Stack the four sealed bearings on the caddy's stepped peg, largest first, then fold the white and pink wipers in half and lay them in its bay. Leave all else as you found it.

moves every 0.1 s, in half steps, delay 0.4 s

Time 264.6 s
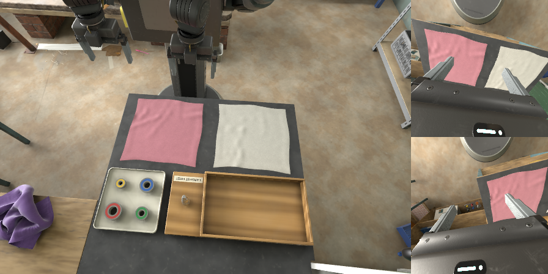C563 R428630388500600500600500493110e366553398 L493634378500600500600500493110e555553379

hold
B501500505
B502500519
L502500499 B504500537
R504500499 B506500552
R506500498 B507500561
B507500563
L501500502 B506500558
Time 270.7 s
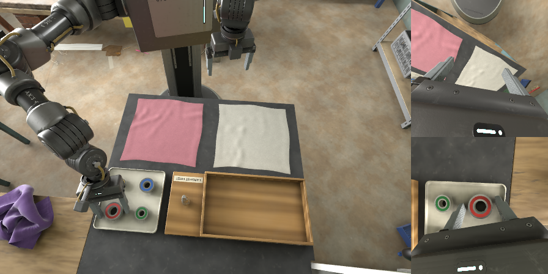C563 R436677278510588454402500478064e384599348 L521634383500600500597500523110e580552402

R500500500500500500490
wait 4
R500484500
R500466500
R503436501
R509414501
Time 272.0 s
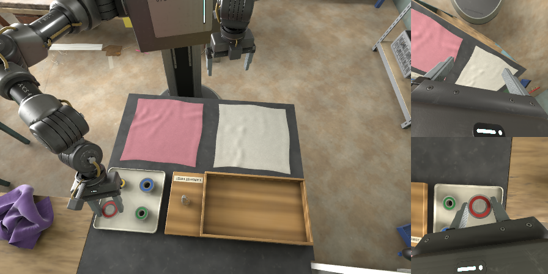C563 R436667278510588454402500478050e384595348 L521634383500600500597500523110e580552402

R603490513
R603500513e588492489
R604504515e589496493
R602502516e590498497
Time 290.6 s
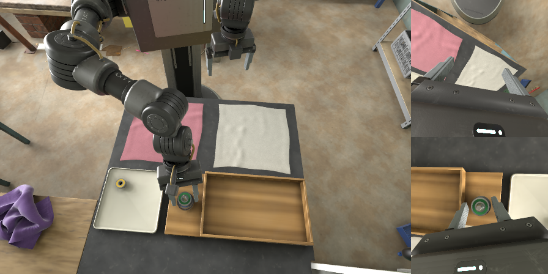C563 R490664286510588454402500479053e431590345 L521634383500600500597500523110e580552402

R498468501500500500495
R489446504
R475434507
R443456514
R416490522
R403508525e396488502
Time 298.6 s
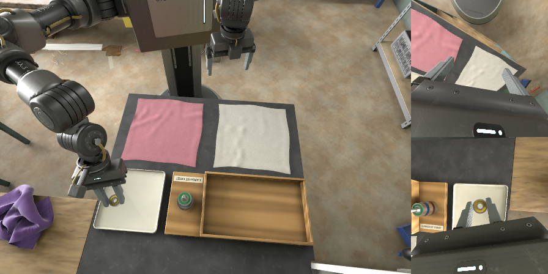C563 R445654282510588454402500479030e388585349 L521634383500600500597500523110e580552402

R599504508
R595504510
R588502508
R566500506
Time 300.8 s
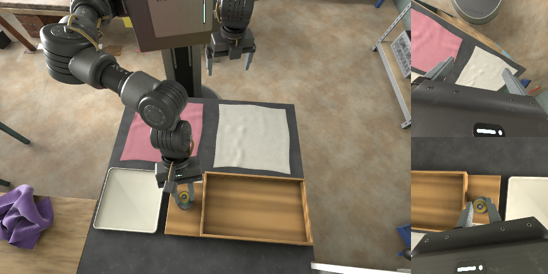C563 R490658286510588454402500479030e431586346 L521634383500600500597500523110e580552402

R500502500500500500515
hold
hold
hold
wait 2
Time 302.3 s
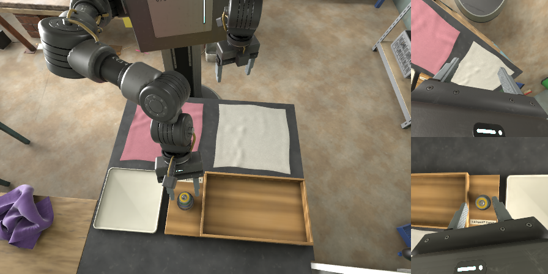C563 R491651288508589455401501485056e433582348 L526638379500600501593500536082e583554403

R535508589520574491500e566486540 L563540458499454498500
R536510587520574491500e555494535 L563542458499450498500
R535512583518572491500e541502525 L563542456497448499500
R535520577517570489500e526506514 L561542456498454501500
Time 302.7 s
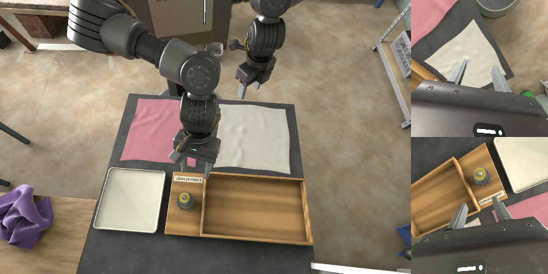C563 R498652305494594466406506535056e450573357 L540646370499600500576500565056e590560403

R533526573515564488500e510512498 L560542459500462500500
R536540576510560488500e498518488 L560544459499466498500
R537550578506554487500e491526480 L560546459499470498500
R537556572503550486500e488538474 L553542464500474500500
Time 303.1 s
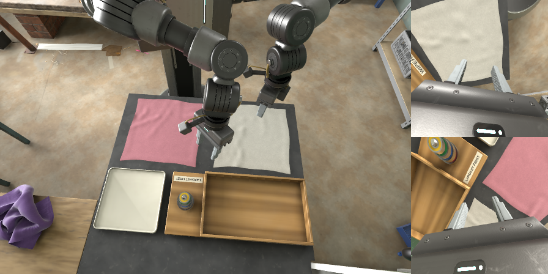C563 R506654324487598485439504579056e462572364 L554656360500600500546500589056e596568402

R532554559502546487500 L544536469498478501500
R521540541503536490500 L530524478497484499500
R512524526502522493500 L517514487499490498500
R505514513 L506508493
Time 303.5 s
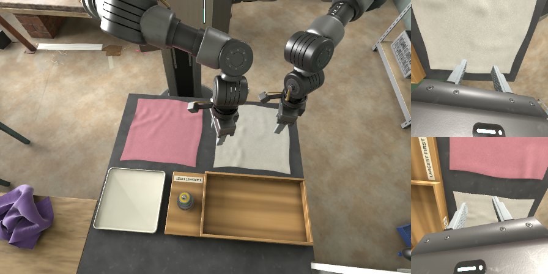C563 R514662341492600498480501598056e462575363 L567665351500600500521500598056e600576400

R501508504 L500508500
R500504500500500500500
R500502500 L500502500
hold
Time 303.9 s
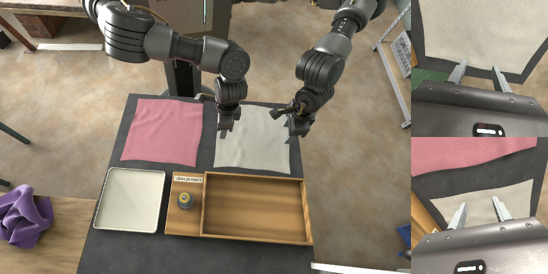C563 R519671350499600500507500600056e461583358 L575671346500600500508500600056e601581398

hold
R497512499 L500510500
R497522497 L501522497
R497526497500498500500 L503526497500498500500
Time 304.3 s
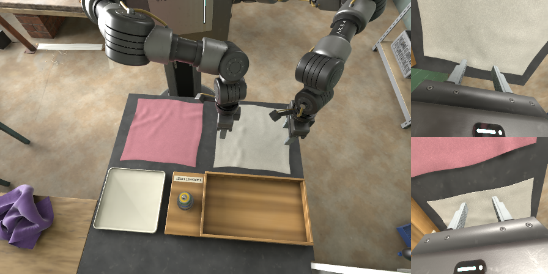C563 R519672351500600500508500600056e461584358 L575673346500600500508500600056e601582398

R497524497 L501524497
R497520499 L500520500
R498516501500500500489 L500514500500500500489
R501510502 L500508500
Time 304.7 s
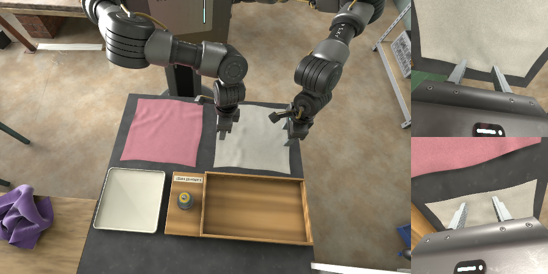C563 R519675350500600500508500600056e461586357 L575676346500600500508500600056e601583397

R500510500500500500490 L500510500500500500490
R499512498500500500490 L499512498500500500490
R499512498500500500490 L501512497500500500490
R499512498501500502490 L501512497501500502490
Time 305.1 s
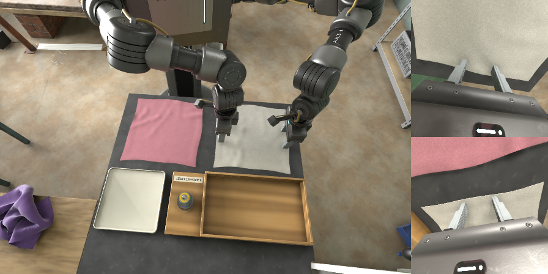C563 R519679350500600500507500600056e461589357 L575679346500600500507500600056e601586396

R499510496501500502490 L501510497501500502490
R501510496500500500490 L501510497500500500490
R499508498500500500490 L501508497500500500490
R499508498500500500490 L502506499500500500490
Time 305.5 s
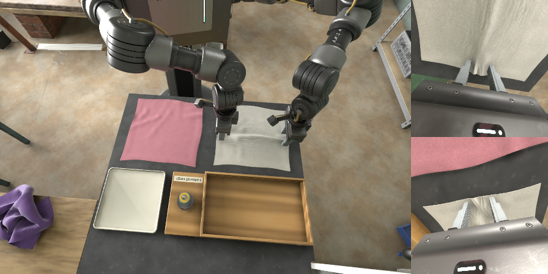C563 R519679351500600500507500600038e461589356 L575679346501600500507500600036e601586396

R499506498500500500490 L502506499501500502490
R499506498500500500490 L502504499500500500490
R499504498501500502490 L500504500500500500494
R499504496501500502491 L500504500500500500495
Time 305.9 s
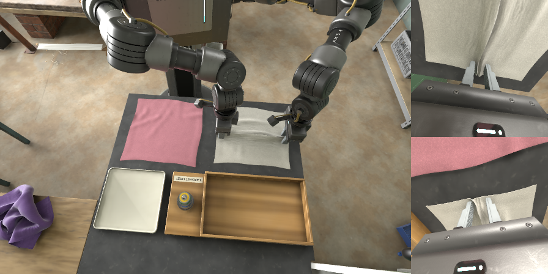C563 R519679351500600500507500600027e461589356 L575679346500600500507500600019e601586396

R501506496500502500494
R499506496498502501494
R499504498
R499502498 L501502497500500500490
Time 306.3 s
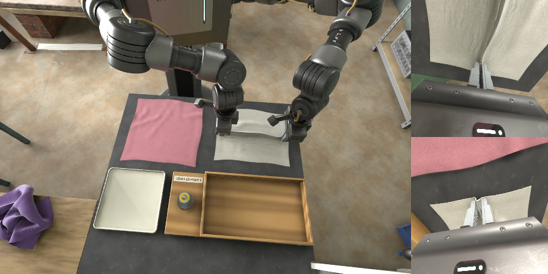C563 R519678351500600501506499600011e461589357 L575679346500600500507500600004e601586396

R499492498 L502492499
R499478498498500501500 L500478500498500501500
R499450498496500499500 L500450500494500502500
R498424501492500501500e494442517 L501424502492500501500
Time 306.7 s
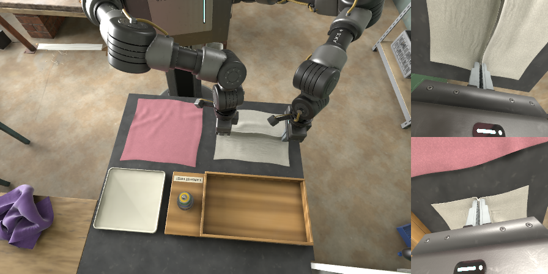C563 R519679351500600500507500600004e461589357 L575679346500600500507500600004e601586396

R498406501490500502500e495418532 L499406503491500499500
R499396496490500502500e496410542 L499398498491500499500
R498396482490500502500e494420543 L500396483490500502500
R497404463487500500500e497430544 L498402467488500502500
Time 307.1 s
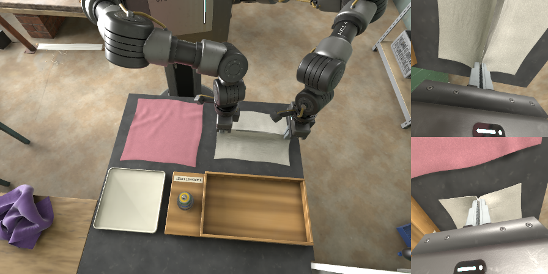C563 R519671350500600498507502600004e460585357 L575671345499600497507503600003e602583399

R493422441482500502500e504440545 L496420444481500501500
R493442424475500503500e509462535 L494442426475500501500
R493466407469498503500 L494466408470500500500
R492484392467498502500 L495482393467498502500
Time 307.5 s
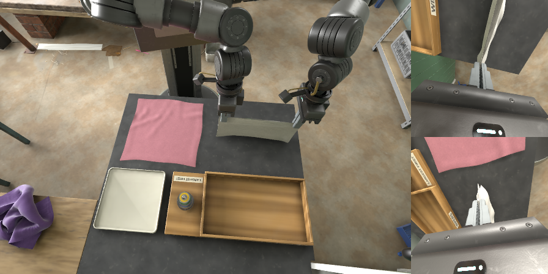C563 R518649347499599490507510599004e459567365 L575649343499599489507511599003e602571405

R490496385467500502500 L494496385465498502500
R489502383469500503500 L492502384467500502500
R490504385469500503500e513544478 L492504386468500501500
R492504384468498501500e511552471 L494504385468498501500
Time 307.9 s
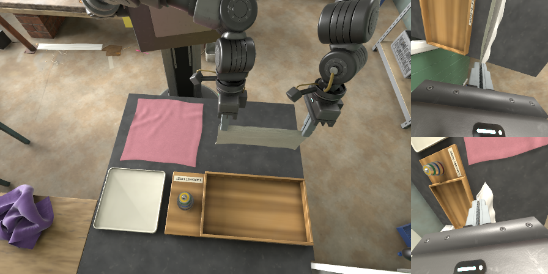C563 R517638330498595470506530595004e461559372 L574638326498596471507529595003e598567404

R490506385469498503500e511558471 L493504383468498501500
R490504385469500503500e513568472 L492504386468498501500
R491508395468500501500e511566472 L494506396468498501500
R490512403469500503500e506568476 L495510404468500501500
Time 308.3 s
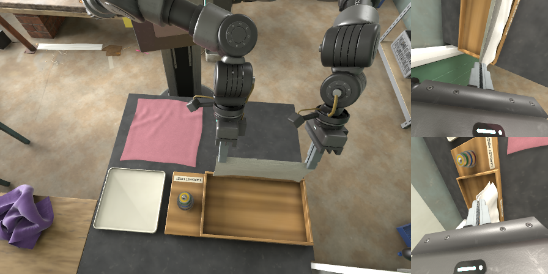C563 R515637305497586450505550586004e464565370 L572638302497586450506550586003e593573397

R492522415475500503500e510574481 L495522417475500501500
R493536428483500500500e518578485 L497534429482498502500
R494536449489500500500e516562490 L499534449487498500500
R495526470492500501500e512542493 L500526472
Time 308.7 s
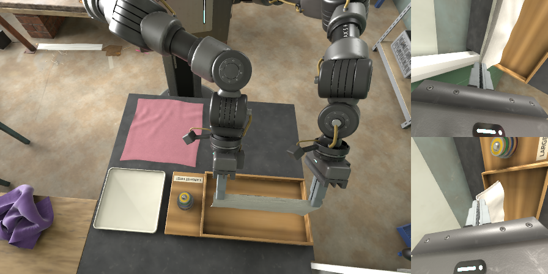C563 R514638281497573432504568573004e466578364 L571638278496573432504568573003e586582387

R498512488 L501510491496500499500
R497506499 L502504499
hold
hold
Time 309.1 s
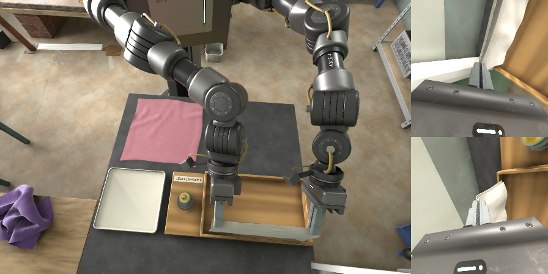C563 R512644268496566425503575566004e470593361 L570644264496565424504576565003e578593380

R497504499500502500500
R498502501
R498502505 L501500504
R498508511503500501500 L502506512502500499500
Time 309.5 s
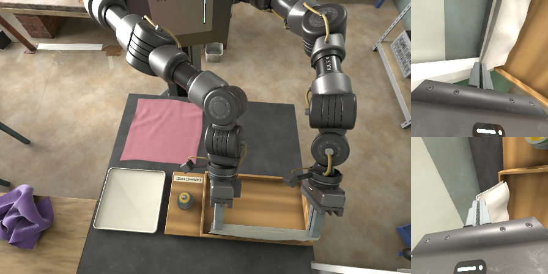C563 R513645267496564424503577564004e470595361 L570645264496564423504577564003e578595380

R497514522504500501500 L502512523504500501500
R500520534506502500500 L504520535506498500500
R502526546508502499500e476494486 L505526547508498499500
R502530559513500500500e473492484 L504528558512500498500
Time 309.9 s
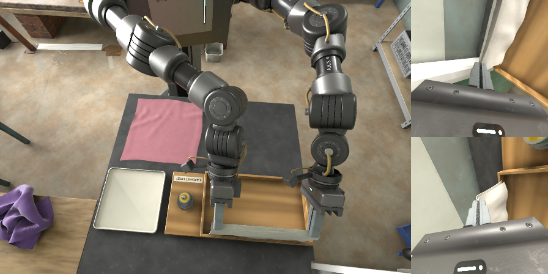C563 R512646268496565424503576564004e470595361 L570646264496564424504577564003e578595380

R500532564515500501500e479488490 L506530562516500498500
R500540564517502500500e486492497 L504538564517500500500
R501548561519502499500 L505546560517500500500
R501550551517500500500 L505550549516500498500
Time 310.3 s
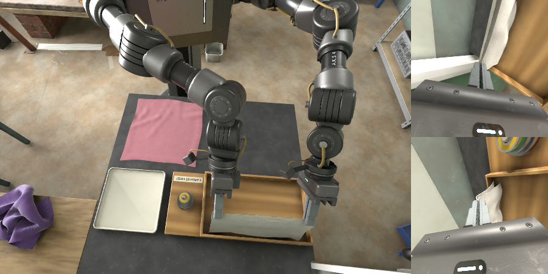C563 R513650276496569427504573568004e466593359 L570650273496568427503573568003e584593383

R499552539513500500500 L504552539515500499500
R498552529510500498500 L502552529510500498500
R499548522508502499500 L504548522508498499500
R500540517507502502500 L504538516506498500500
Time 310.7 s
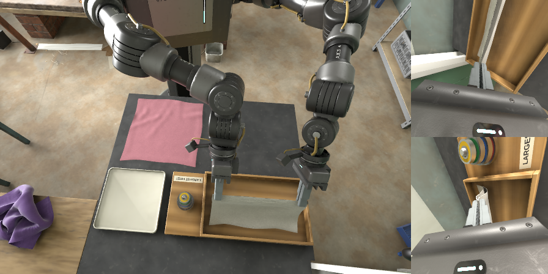C563 R514659289496577436504564577004e463592357 L571659285496576436504564576003e592592388

R500528511505500502500 L502528512506500498500
R498516507 L501516508
R497506503502500499500
hold
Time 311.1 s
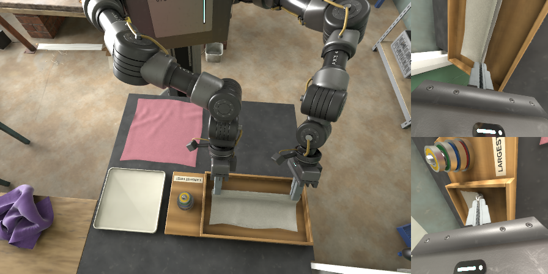C563 R514668294497581441505559580004e462596355 L571668291496581441504559580003e594595388

hold
hold
R498500501500500500513 L503498501500500500514
hold
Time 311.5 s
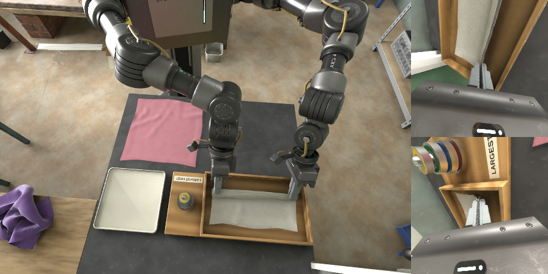C563 R514672295497582443504557582004e462598355 L571672292497582443505557582003e594596388

R499498503
L499498503
hold
hold
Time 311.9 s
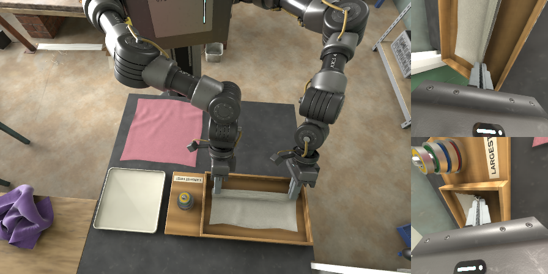C563 R514672295497582443504557582004e462598355 L571672292497582443504557582003e594596388

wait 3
R500488511 L499488509
R499472522503500501500 L499472522502500499500
R497450539504500501500e494450507 L497450539504500501500
R492438554506500500539e483422513 L490436553506500500539
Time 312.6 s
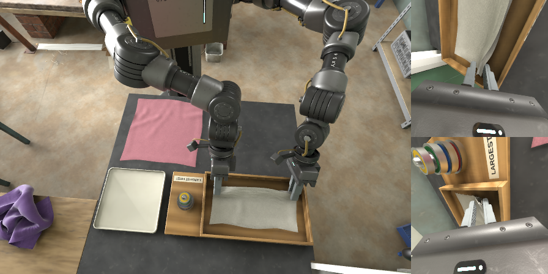C563 R514672296497582443504557582017e461598355 L572672293497582443504557582017e594596388

R464440560515500499500e465408509 L463440562515500499500
R440452563521502499500e437408504 L435454562521500499500
R420462561525502497500e422410503 L417464558525500497500
R415470559527500499500e417420505 L412468558525500497500
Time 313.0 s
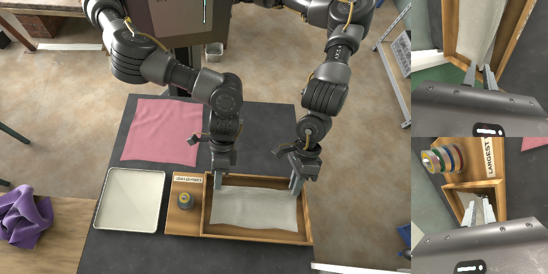C563 R514666300497583444504556583017e460593355 L571666297497583444504556583017e597591391

R414474561525500499500e412434504 L411474560525500499500
R413482566525500499500e408456498 L412482562523500500500
R413496564523500500500e405478492 L409496561523500498500
R411510558523502498500e407494489 L406508558523500498500
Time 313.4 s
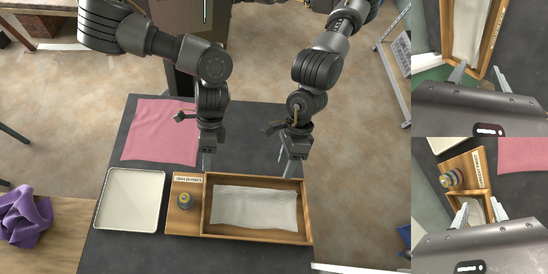C563 R503655313498589455505545589055e449573357 L560655310498589455505545589056e593580393

R412524556521502499500 L409522553519500499500
R416534554517502500500 L412532551517502500500e442502474
R417540554517502500500 L417540552516502498500
R417544554516502498500 L415542552516502498500
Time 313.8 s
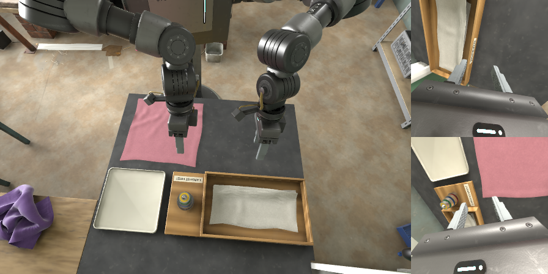C563 R486651325498595469505531595056e429563356 L543651322498595469505532595056e581573389

R415546552516502498500 L412544551515502501500
R416544550515500499500 L413544549515502501500
R420540550515500501500 L420544549515502499500
R428536548515502501500 L427538544513502500500e432516484
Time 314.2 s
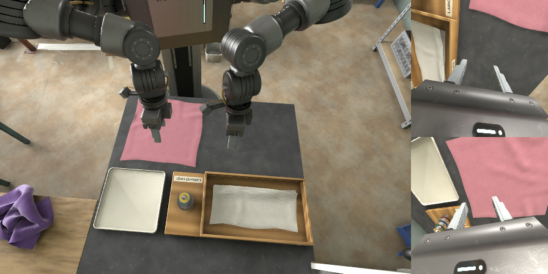C563 R466658339499599484507516598056e410565354 L522657335499599483506517598056e568573383

R447526534511502500500 L444528533511502500500e447502494
R465518521506500500500 L465518521506500500500e465500498
R484512510 L484510510
R497508503 L497508503
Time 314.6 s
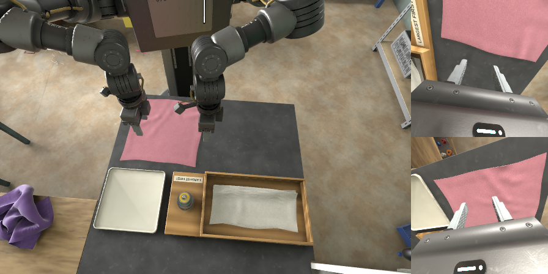C563 R447667350500600495507505600056e392573353 L503667345500600495507505600056e554579377

R502504499
R502502499 L502502499
hold
hold
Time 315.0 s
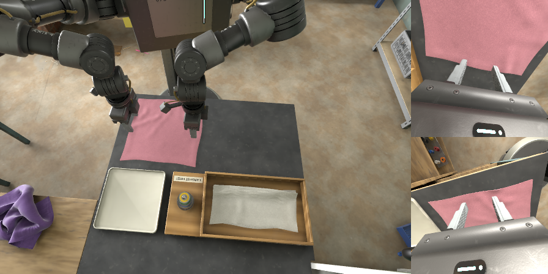C563 R439672355500600500508500600056e384577354 L494672351501600500508500600056e546580376

R499510498 L504510499
R497522499500498500500 L506522498
R497526499 L506526498500498500500
R497524499 L503524497
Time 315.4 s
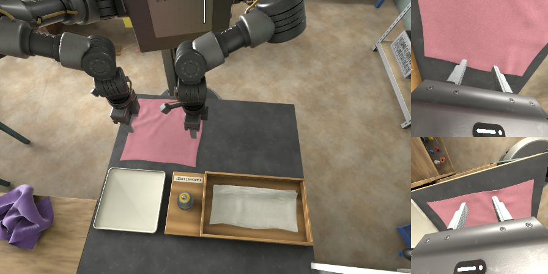C563 R439673355500600500508500600056e384577354 L494673350500600500508500600056e546581376

R500518500 L500520500
R500516500500500500489 L500516500500500500488
R500510500 L500510500
R500512500500500500490 L500510500500500500490
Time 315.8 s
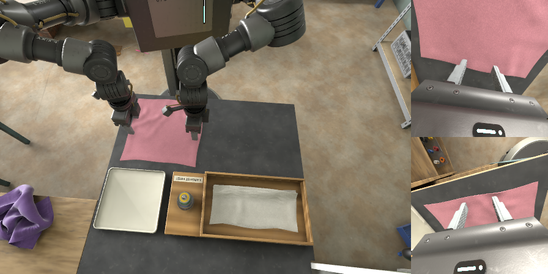C563 R439677355500600500507500600056e384580352 L495676350500600500507500600056e546583375

L501512497500500500490
R499514498500500500490 L501512497501500502490
R499512496500500500490 L501512497500500500490
R499512496500500500490 L501510497500500500490
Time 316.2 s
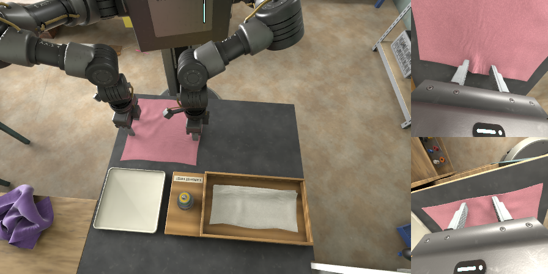C563 R438679355500600500507500600056e384582352 L495679350500600500507500600047e546585375

R499510496500500500490 L501510496500500500490
R499510496500500500490 L501508496500500500490
R499508496500500500490 L499508498500500500490
R499508498500500500490 L499506498500500500490
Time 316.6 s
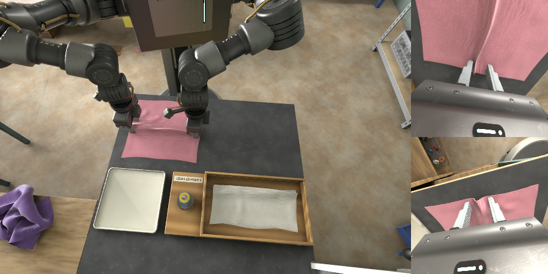C563 R439679355500600500507500600039e384582351 L495679350500600500507500600030e546585375

R499506498500500500490 L499506498500500500493
R499506498500500500490 L501504497500500500495
R499506498500500500493 L502504499
R497506499500500500494
